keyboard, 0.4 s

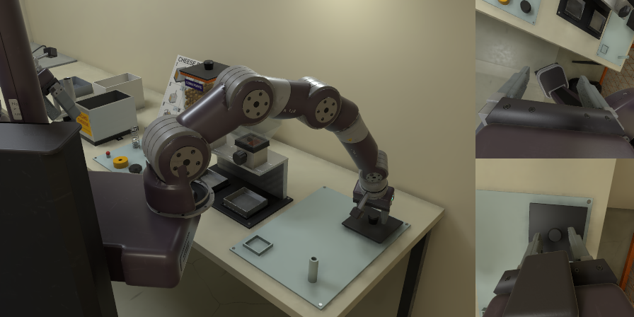R 361 746 1007, 21 91 36, 87 0 -50, 52. L -459 454 1067, 42 90 13, 76 -27 -59, 94. Base. Camera 792, -1 49 87, 100 2 0

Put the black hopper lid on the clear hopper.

R> d2 f8 w4 x40
